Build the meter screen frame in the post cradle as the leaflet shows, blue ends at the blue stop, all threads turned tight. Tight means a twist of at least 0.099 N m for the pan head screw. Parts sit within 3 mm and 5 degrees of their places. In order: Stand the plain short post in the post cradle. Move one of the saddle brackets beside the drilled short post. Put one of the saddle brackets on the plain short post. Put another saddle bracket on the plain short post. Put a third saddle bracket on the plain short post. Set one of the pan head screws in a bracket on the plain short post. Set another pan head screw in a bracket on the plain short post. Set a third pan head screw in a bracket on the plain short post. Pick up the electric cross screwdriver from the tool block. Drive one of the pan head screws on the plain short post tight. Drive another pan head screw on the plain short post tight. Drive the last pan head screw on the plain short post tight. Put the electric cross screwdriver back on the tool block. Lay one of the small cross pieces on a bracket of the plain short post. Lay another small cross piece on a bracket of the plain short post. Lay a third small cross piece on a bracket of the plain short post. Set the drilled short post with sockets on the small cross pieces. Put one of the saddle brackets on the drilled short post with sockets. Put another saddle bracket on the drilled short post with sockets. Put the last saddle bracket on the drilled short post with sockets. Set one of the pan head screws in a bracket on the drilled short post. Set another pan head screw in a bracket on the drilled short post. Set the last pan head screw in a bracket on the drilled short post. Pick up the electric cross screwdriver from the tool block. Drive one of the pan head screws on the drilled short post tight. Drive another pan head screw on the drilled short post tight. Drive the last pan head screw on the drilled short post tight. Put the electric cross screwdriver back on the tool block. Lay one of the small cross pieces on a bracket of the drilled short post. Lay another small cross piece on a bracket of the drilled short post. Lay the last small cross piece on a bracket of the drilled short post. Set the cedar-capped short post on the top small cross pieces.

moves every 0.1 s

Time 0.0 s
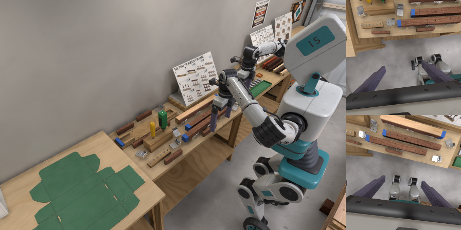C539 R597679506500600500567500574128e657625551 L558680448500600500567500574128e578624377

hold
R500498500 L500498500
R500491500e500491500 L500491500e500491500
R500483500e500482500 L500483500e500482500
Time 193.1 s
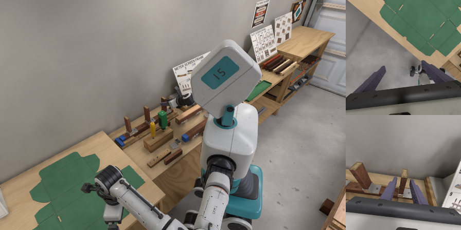C539 R483719547442553561573500569045e576664555 L453697337500600500498500600128e514646296

R499486499
R500477499
R501469500
R503465501496502500500
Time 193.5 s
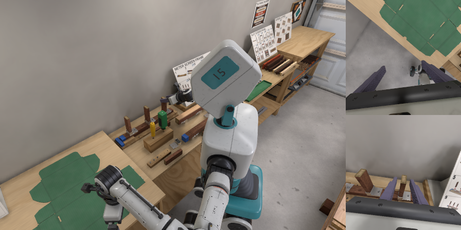C539 R483710546442553561573500569045e578662555 L453697337500600500498500600128e514646296

R505464502492505500500
R512473504483511501500
R520486505475518501500
R528498506471523501500
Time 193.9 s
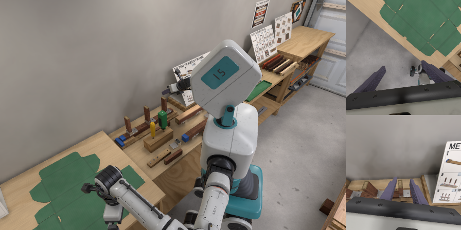C539 R489698548451567555583516554045e583660554 L453697337500600500498500600128e514646296

R532507507470526500500
R537516509472528498500
R540523510476526497500
R540532511485518498500
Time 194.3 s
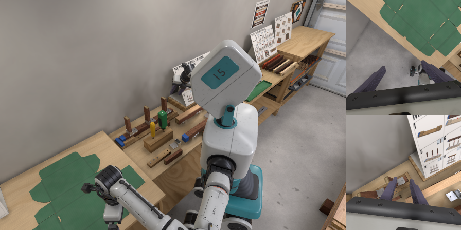C539 R504704551470587538595529508045e591665554 L453697337500600500498500600128e514646296

R537539512493510498500
R528539510
R518533506499501499500
R510523503
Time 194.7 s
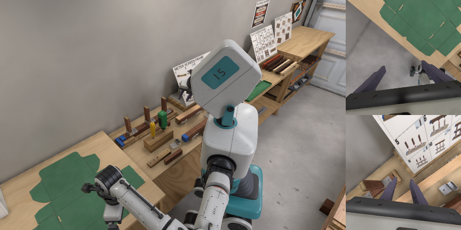C539 R517720555475590535596528497045e605676551 L453697337500600500498500600128e514646296

R505515502
R502507501
hold
hold
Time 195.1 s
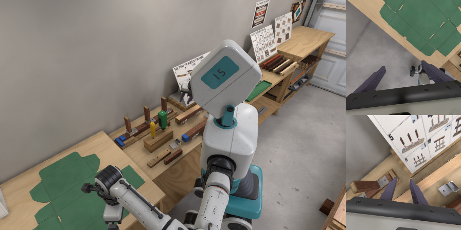C539 R518724555475590535596528497045e607678550 L453697337500600500498500600128e514646296

R500498500 L500498500
R500493500e500497500 L500494500e500493500
R500487500e500490500 L500487500e500486500
R500481500e500482500 L500481500e500481500
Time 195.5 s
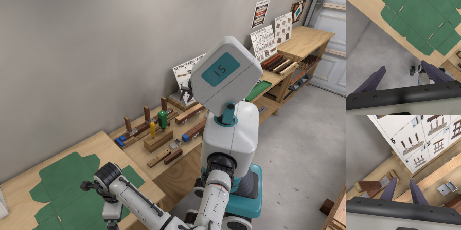C539 R518720555475590535596528497045e607676550 L453693337500600500498500600128e514643296

R500477500e499479500 L500476500e500478501
R500474500e499479500 L500475500e500476501
R500476500e500478500 L500476500e500477501
R500480500e501479500 L500480500e500480500
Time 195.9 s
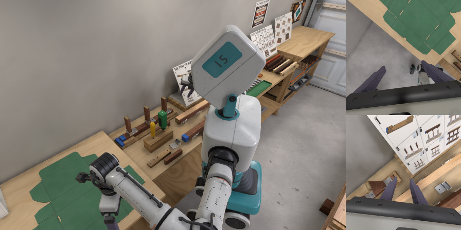C539 R518709555475590535596528497045e606666550 L453682337500600500498500600128e514633296

R500482500e500481500 L500481500e500481500
R500480500e500481500 L500481500e500481500
R500482500e500481500 L500482499e500481500
R500482500e500481500 L500482499e500481500
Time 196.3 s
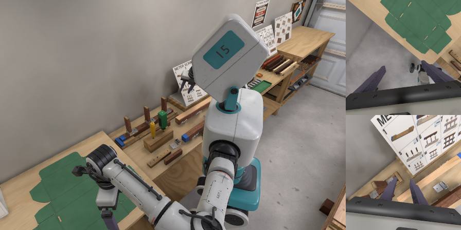C539 R518702555475590535596528497045e606658550 L453675337500600500498500600128e514625296

R500480500e500481500 L500480500e500481500
R500481500e500481500 L500481500e500481500
R500482500e500481500 L500482500e500481500
R500482500e501481500 L500482500e500481500
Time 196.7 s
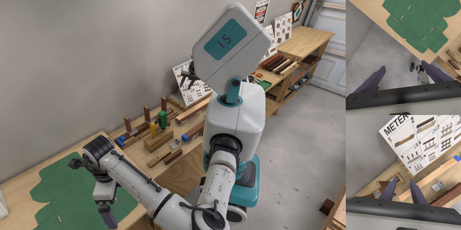C539 R518693555475590535596528497045e606649550 L453666337500600500498500600128e514616296

R500484500e501482500 L500484500e499483499
R500489500e501484499 L500489500e499487498
L500495500
R500499500
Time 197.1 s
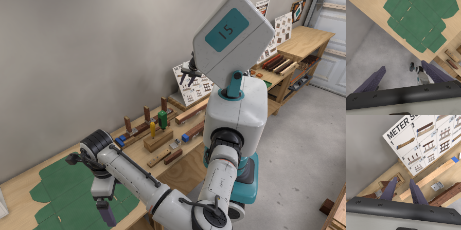C539 R518689555475590535596528497045e607643550 L453662337500600500498500600128e514611296

hold
hold
hold
R505501498
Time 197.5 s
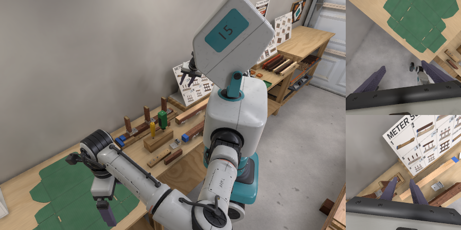C539 R519689555475590535596528497045e607643550 L453662337500600500498500600128e514611296

R512504494498502501500
R522507489494505502500
R532508485489509503500
R541509482483514503500
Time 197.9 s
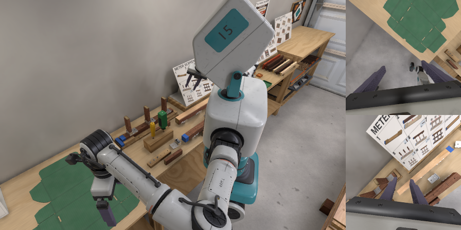C539 R530692550474593526594530484045e615651545 L453662337500600500498500600128e514611296

R547510478479517503500
R548511476477519502500
R548511476477519500500e540512461
R547511477477520499500e540493460
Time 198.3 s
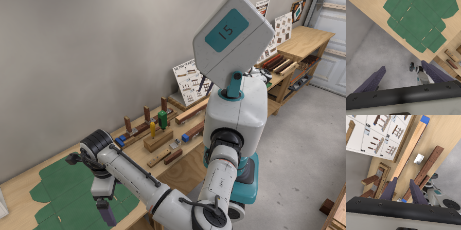C539 R550697539475597501583522449045e633662529 L453662337500600500498500600128e514611296

R544513478478520497500e538485461
R534517480481516496500e529485468
R523520483484513496500e519483478
R511521488490508497500e512488487
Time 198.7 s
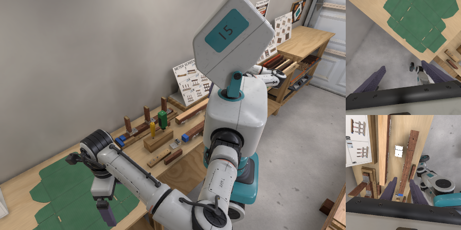C539 R563704531477595481569502428045e646656514 L453662337500600500498500600128e514611296

R503521492496503499500
R499514496499501500500
R498507498
R499503499
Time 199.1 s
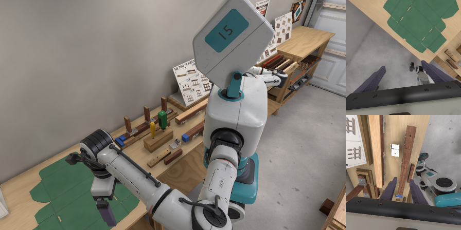C539 R563710529477595479568501427045e647654512 L453662337500600500498500600128e514611296

hold
R500501500
hold
hold
hold
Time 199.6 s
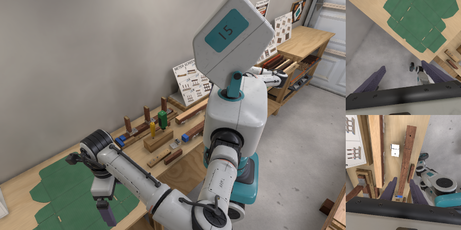C539 R563710529477595479568501427045e647654512 L453662337500600500498500600128e514611296

R499504499
R497511498
R495521495
R493531492
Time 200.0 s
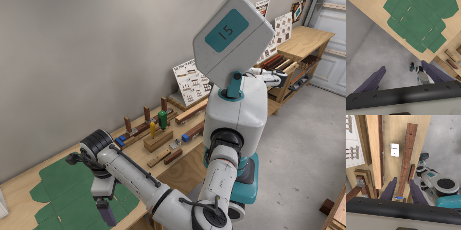C539 R562715528477595479568501427045e647654513 L453662337500600500498500600128e514611296

R491540490e494483514
R490545489500500499500e492479522
R491544489e489491521
R491539491e488505516
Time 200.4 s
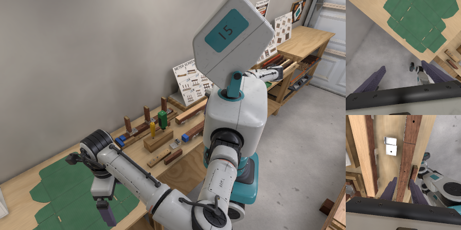C539 R558734524478595479568499427045e643649521 L453662337500600500498500600128e514611296

R493531493e490505513
R494523495e490499514
R497514497e491494512
R499507499e494494508
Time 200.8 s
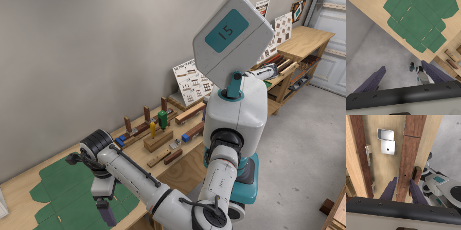C539 R555744521478595479568500427045e638650527 L453662337500600500498500600128e514611296

R499503500e497493506
R499501500e497494505
Re498496503
hold
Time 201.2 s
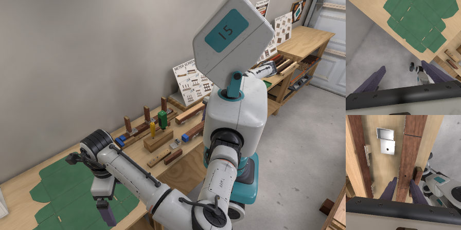C539 R555745521478595479568500427045e637647529 L453662337500600500498500600128e514611296

hold
hold
R500500500500500500460
R500500500500500500460
R500500500500500500460
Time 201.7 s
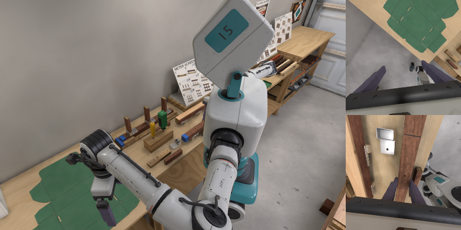C539 R555745521478595479568500427038e637647529 L453662337500600500498500600128e514611296

R500500500500500500490
R500497500500500500490e500495501
R500491500500500500490e500489502
R499479500e503488498
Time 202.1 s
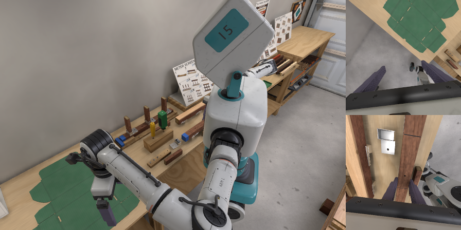C539 R555743521478595479568500427038e637645530 L453662337500600500498500600128e514611296

R499467500
R498455501 L500500500
R496446503e513496486
R492442505e507501492
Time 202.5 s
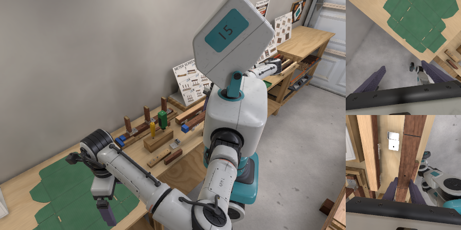C539 R554723522478595479568500427038e641641525 L453662337500600500498500600128e514611296

R488441506e498503502
R483443508e490502513
R476445510e479503524
R469449511
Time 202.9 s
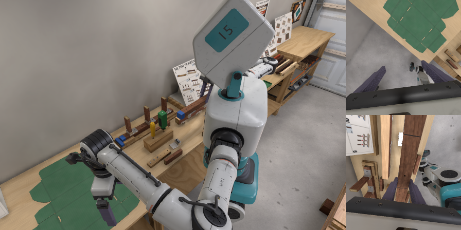C539 R547701525478595479568500427038e636642530 L453662337500600500498500600128e514611296

R463453511
R457458509
R452462507
R449467504
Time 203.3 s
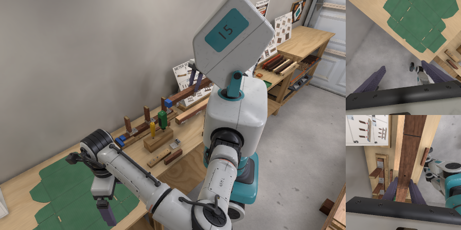C539 R530683530479595479568499427038e616639546 L453662337500600500498500600128e514611296

R446472501
R444477497
R443481493
R443486489
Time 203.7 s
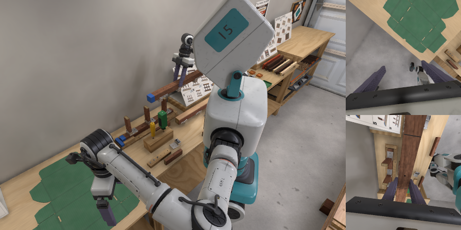C539 R502672529479595479568499427038e589635555 L453662337500600500498500600128e514611296

R443490486e443488500
R444498482
R446506478
R455517476
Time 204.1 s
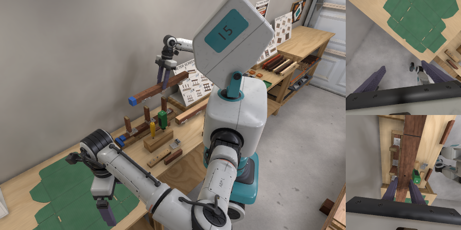C539 R478673520479595479568499427038e564631554 L453662337500600500498500600128e514611296

R466527478
R480532484
R491531492
R498523498
